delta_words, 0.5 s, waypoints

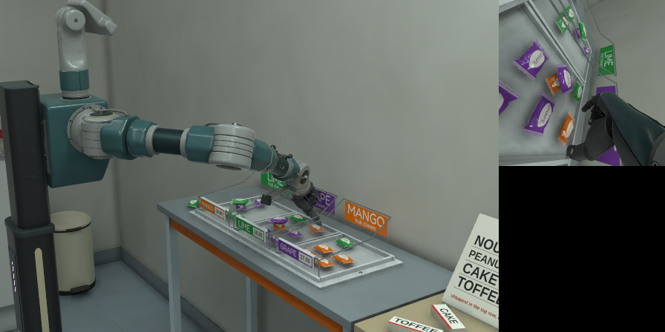R 176 666 1879, 53 83 14, -25 0 97, 48, tips 15 4 124, 15 89 125, 6 44 74, -10 40 66, -21 39 60. Base. Camera 713, 0 26 97, 100 1 0

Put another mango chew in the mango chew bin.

R right 5 down 22 near 2 ccw 3 tipright 1 close 1t500501500i500498500m500500500r500500500l500500500 B500500500
